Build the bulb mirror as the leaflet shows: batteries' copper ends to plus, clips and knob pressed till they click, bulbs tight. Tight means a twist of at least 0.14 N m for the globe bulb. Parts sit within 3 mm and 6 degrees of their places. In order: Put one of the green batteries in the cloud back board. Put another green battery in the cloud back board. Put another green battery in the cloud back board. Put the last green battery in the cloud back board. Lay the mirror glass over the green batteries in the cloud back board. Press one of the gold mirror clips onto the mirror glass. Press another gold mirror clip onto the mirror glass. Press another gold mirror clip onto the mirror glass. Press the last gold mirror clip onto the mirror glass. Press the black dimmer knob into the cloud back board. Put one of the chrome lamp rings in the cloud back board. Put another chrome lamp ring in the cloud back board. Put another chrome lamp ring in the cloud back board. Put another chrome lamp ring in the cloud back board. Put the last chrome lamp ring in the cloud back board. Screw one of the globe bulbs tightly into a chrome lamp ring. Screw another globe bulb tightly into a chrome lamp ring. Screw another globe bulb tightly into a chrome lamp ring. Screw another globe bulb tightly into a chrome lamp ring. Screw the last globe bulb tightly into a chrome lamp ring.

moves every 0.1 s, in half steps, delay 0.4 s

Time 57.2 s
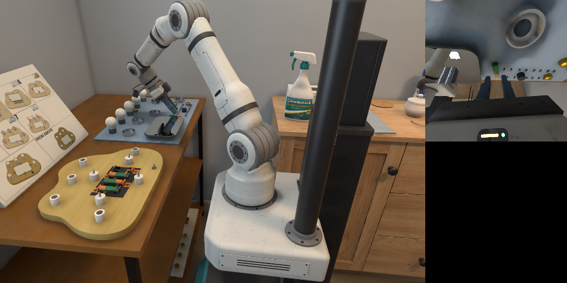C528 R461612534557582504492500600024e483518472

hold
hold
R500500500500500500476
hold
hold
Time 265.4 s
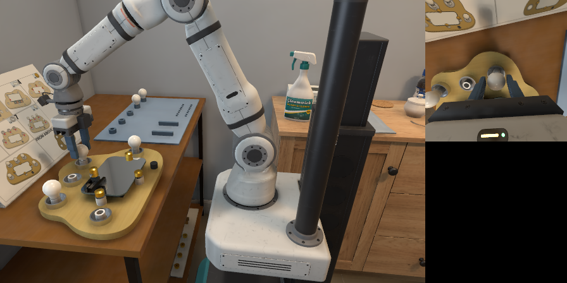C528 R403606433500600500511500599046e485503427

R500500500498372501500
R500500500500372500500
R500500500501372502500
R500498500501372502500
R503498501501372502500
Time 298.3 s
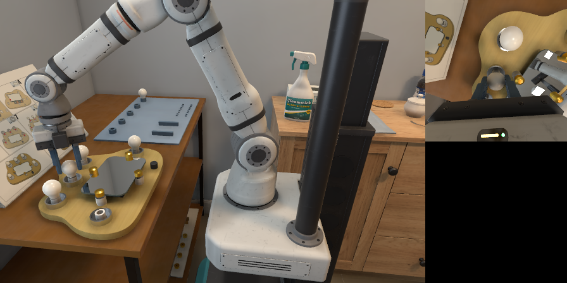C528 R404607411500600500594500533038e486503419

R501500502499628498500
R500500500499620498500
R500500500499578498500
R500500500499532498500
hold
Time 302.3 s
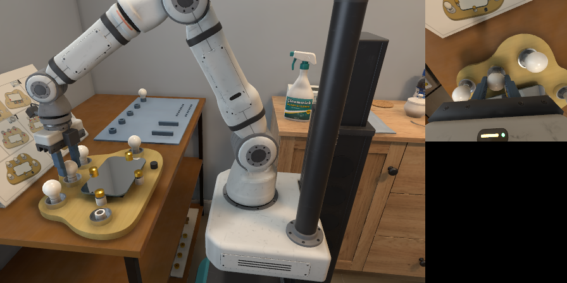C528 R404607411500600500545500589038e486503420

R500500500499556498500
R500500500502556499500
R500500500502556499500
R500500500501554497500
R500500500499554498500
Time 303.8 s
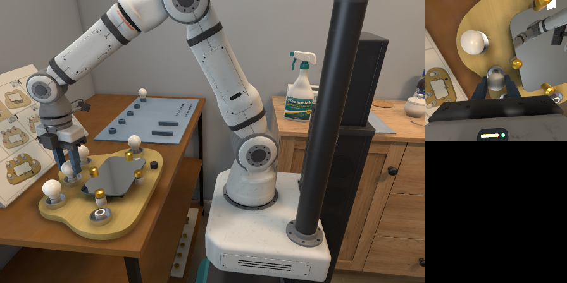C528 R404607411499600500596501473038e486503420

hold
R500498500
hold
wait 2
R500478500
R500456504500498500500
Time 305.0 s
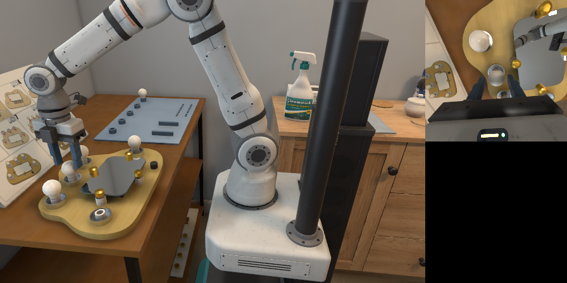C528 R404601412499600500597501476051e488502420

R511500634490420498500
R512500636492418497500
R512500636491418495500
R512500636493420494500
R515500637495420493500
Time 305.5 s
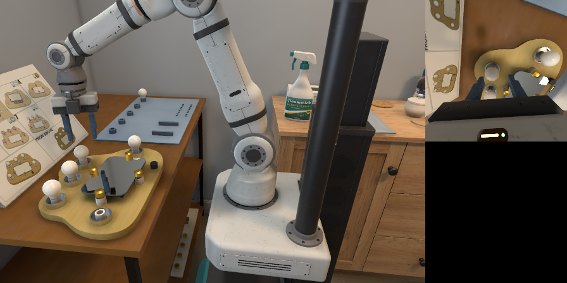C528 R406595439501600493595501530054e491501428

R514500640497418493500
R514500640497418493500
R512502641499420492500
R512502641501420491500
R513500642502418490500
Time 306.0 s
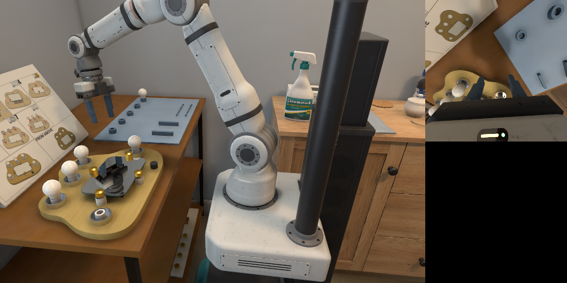C528 R409595474513599491553501585054e484506442

R512500645504418490500
R512500645505418491500
R509500644507418491500
R507498645508418492500
R505500646510420493500
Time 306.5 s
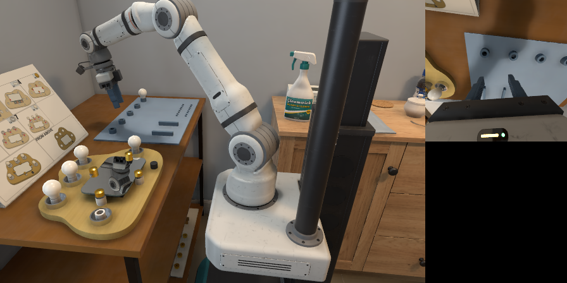C528 R412595510524597502485501599054e475516457

R505500646511420495500
R503498644511418495500
R503498644512418497500
R500500643513420499500
R500498633513426501500
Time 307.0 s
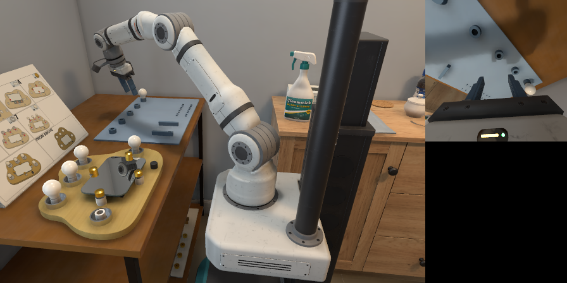C528 R414595546522595523425501566054e472526471

R498502614511436500500
R497516571509458501500
R496528532505480502500
R494520507
R498508501
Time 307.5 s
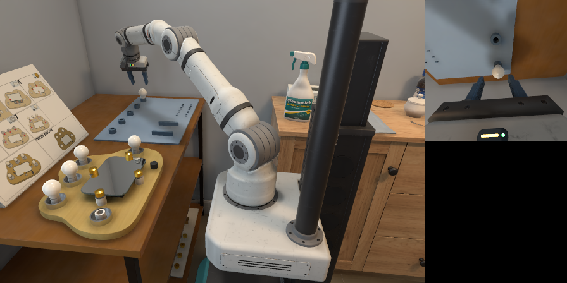C528 R415595581502592540400501505054e474536485

hold
hold
hold
R497516499
R497530499
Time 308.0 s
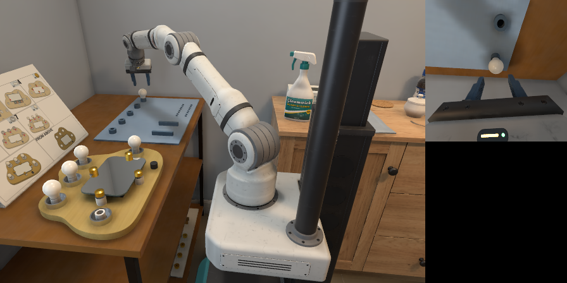C528 R415599588496591542400500491054e475541490

R498544501
R500544500
R502538499
R502528499
R500514500
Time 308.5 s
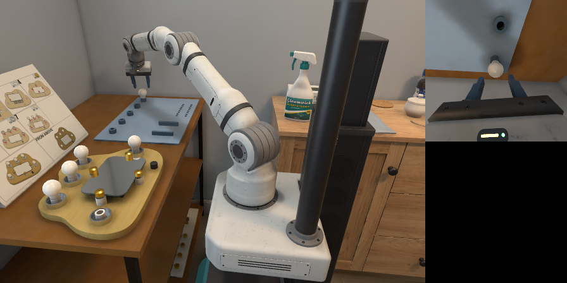C528 R414603587496591542400500491054e475541490

hold
hold
R500498500500500500460
R500500500500500500460
R500500500500500500460
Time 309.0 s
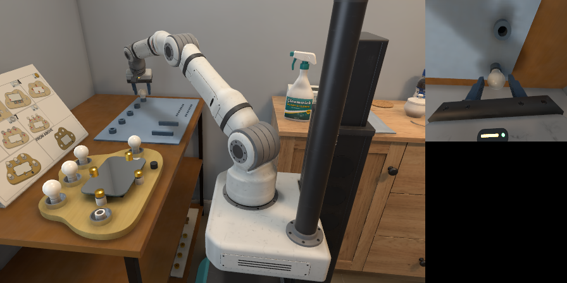C528 R414610587496591542400500491054e475542491

R500500500500500500460
R500500500500500500460
R500500500500500500490
R500500500500500500490
R500500500500500500490
hold
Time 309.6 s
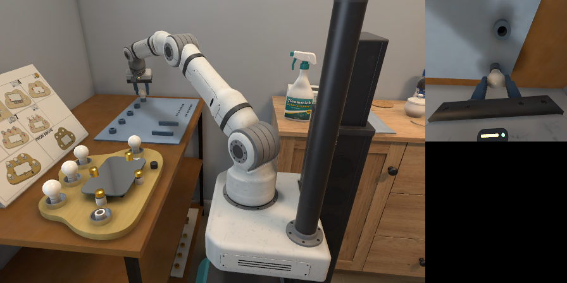C528 R414610588496591542400500491038e474542491

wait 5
R500478500
R500452500
R501416497500498500500
R502400488500496500500
R505404455500490500500
R507426414500482500500
R508458381500474500500
R511484367500470500500
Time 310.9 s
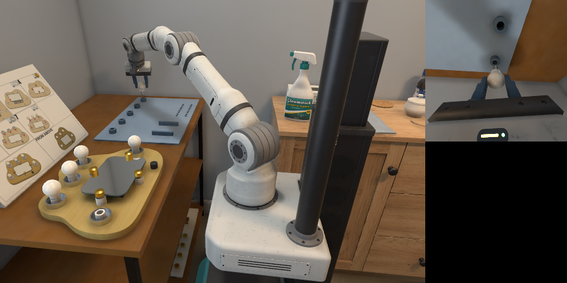C528 R414599587496591542400500490038e475541490

R511500363499468498500
R512500360499468498500
R512500360497468499500
R512500360498468501500
R510500361498468501500
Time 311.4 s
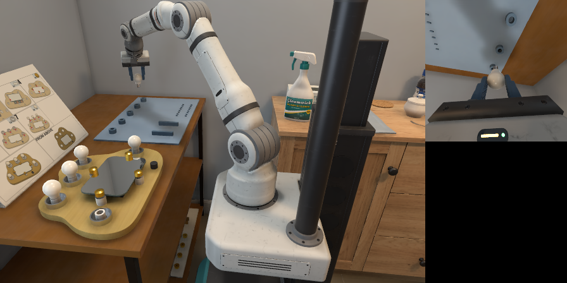C528 R416586562488590541404500471038e484518473

R510502361497468499500
R511502363497468499500
R511502363497468499500
R510500361498468501500
R510500361498468501500
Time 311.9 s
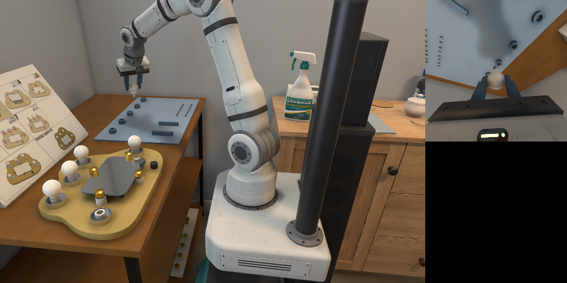C528 R419586527477590536416501445038e498502450

R510500361500468500500
R510500361499466498500
R508500360497466499500
R510500361497468499500
R510500361497468499500
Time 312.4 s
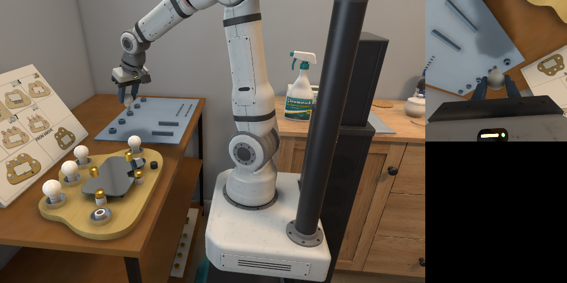C528 R423586492468590529434500424038e514495433

R510500361497468499500
R510500359497466499500
R510500359497466499500
R510500359498468501500
R510500361498468501500
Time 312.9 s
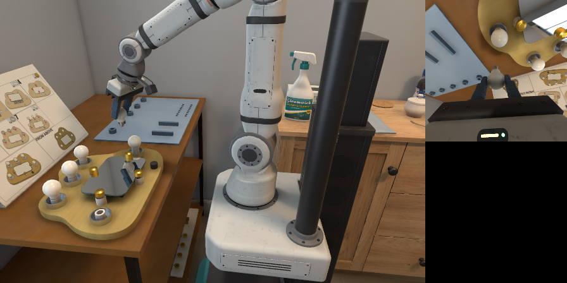C528 R426586457462590519458501409038e529493424

R510500359497468499500
R510498359497466499500
R509498357497466499500
R512498358497468499500
R510502361497468499500
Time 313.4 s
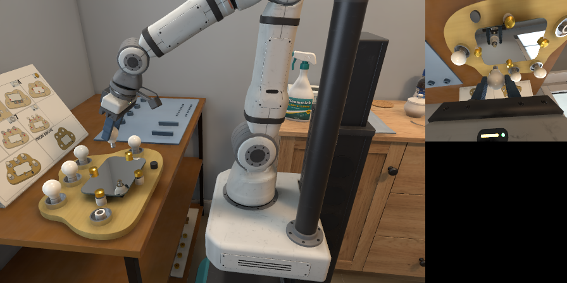C528 R430586421458590508485501401038e539494424

R509512368497470499500
R506540402499476498500
R503566440499486498500
R500568474
R499550492
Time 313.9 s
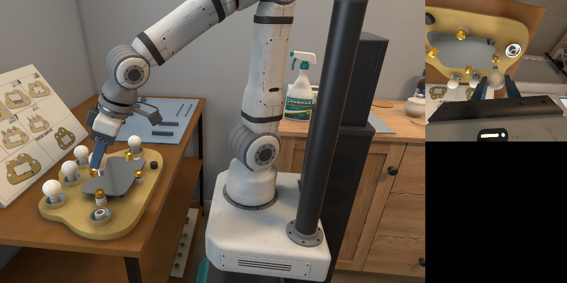C528 R433587386458590495513501401038e535494427

R499526498
R500510500
hold
hold
hold
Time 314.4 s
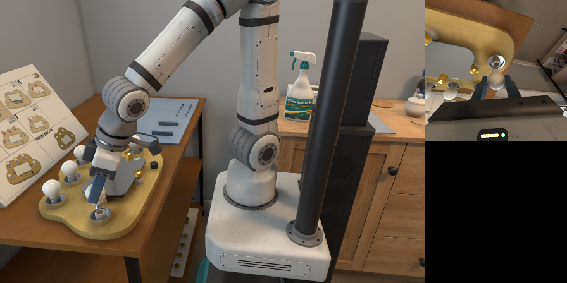C528 R434600375459591491522500402038e524494421

R498502496
R498504494
R498510496
R499514498
R500516500
R500518500
hold
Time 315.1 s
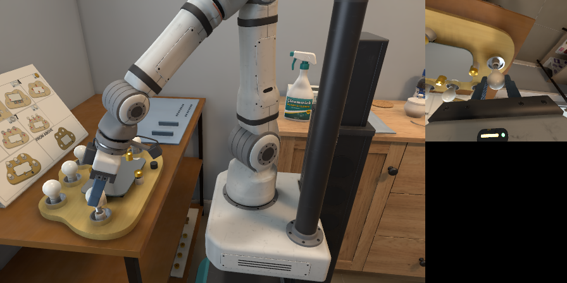C528 R434601375459591491522500402038e523494420

R497504499499500503500
hold
hold
R500500500500500500500
hold
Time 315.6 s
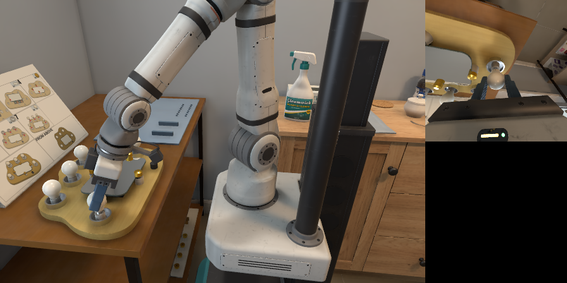C528 R434604375459591491522500402038e521494419

hold
hold
R500500500500500500512
R498502501
R497504499
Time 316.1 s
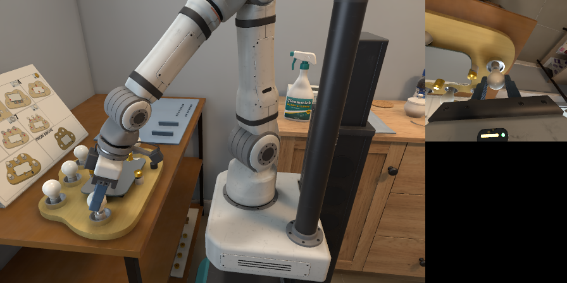C528 R434604375459591491522500402038e522494420

hold
R498502501
R501500502503500488500
R503500501505498472500
R504500498508498462500
R504500498509496459500
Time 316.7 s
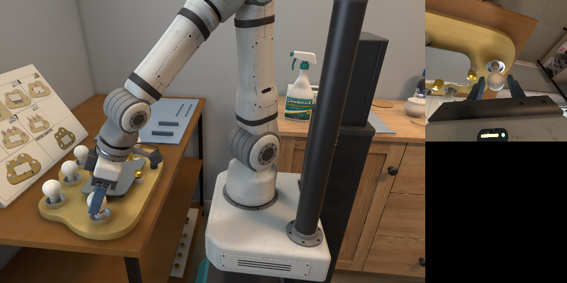C528 R434605374459591491522500402050e521494419

R504500498509496459500
R502500499507498460500
R503500501505500472500
hold
R502498499501500497500
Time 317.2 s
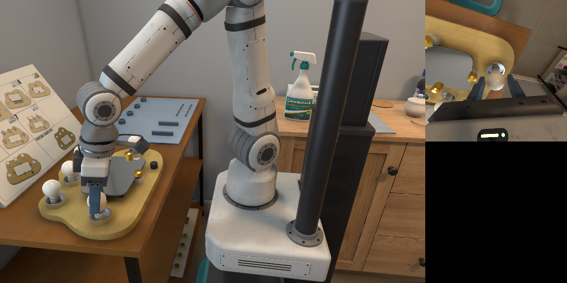C528 R435605375484599496524500403050e514495416

R500498500
hold
hold
R500500500500500500480
R501500502
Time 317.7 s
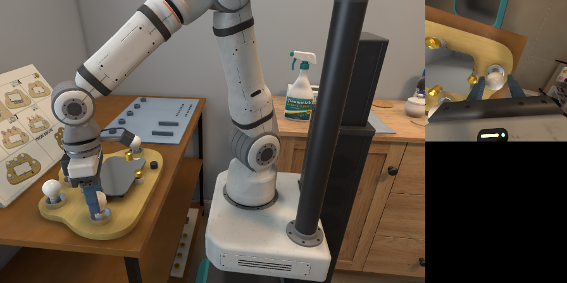C528 R435605375500600500524500403050e506497412

hold
hold
R500500500
hold
hold
hold
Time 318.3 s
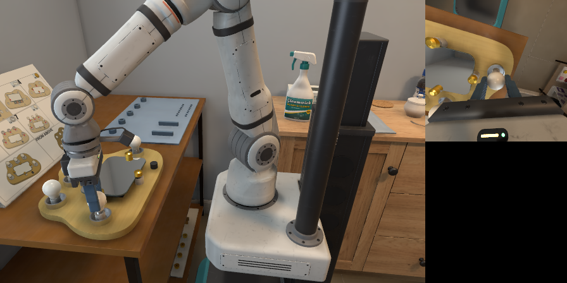C528 R435605375500600500524500403039e506497412

R500502500500502500500
R500502500500540500500
R500502500500588500500
R500502500502620499500
R500502500502628499500
R500502500502628499500
R499502498502628499500
R499502498501628497500
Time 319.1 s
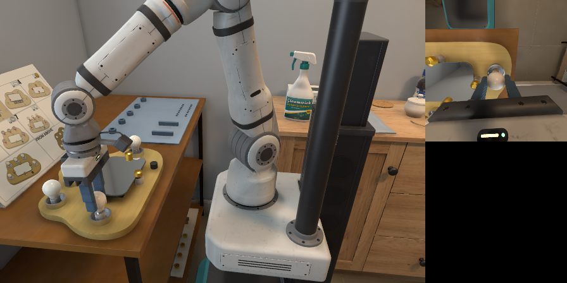C528 R435605375500600500486500401038e506497412

R499502498501628497500
R499502498501630497500
R498502496501630497500
R498502496500628496500
R498502496498628496500
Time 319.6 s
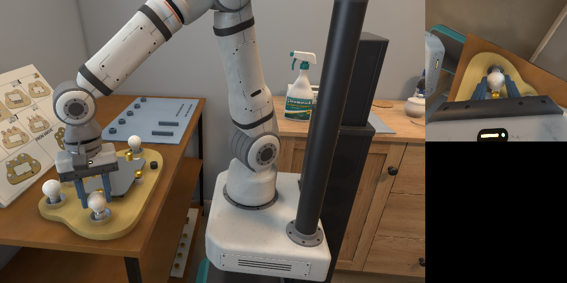C528 R435605375499600500405499469038e506497412

R497502497499628498500
R497502497499628498500
R497502497497628499500
R497502497497630499500
R495502498498630501500
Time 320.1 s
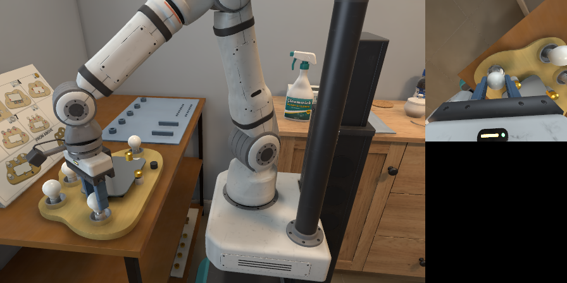C528 R435605375499600501431499572038e506497412

R496502500498630501500
R496502500498628501500
R496502500500628500500
R496502500500628500500
R496502502500630500500
